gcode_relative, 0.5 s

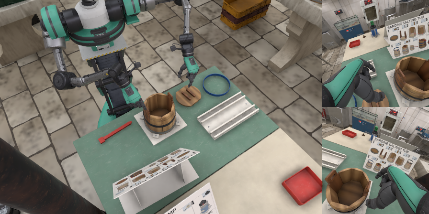R 505 82 263, -5 30 -95, 100 5 -4, 46, tips 15 5 125, 15 88 126, 6 44 74, -10 40 66, -21 39 60. L 460 344 262, 5 -35 -93, -97 -26 4, 45, tips 15 -6 124, 15 -89 125, 6 -44 74, -10 -40 66, -21 -39 59. Base. Camera 1200 -52 1287, -52 17 -84, 37 93 -3

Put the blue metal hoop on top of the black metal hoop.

T1 G91 G1 X0.0 Y0.0 Z0.0 A0.0 B0.0 C0.0 S45.6
T2 G91 G1 X0.0 Y0.0 Z0.0 A0.0 B0.0 C0.0 S44.8
M100 (base) -16.3 80.5 -1.4
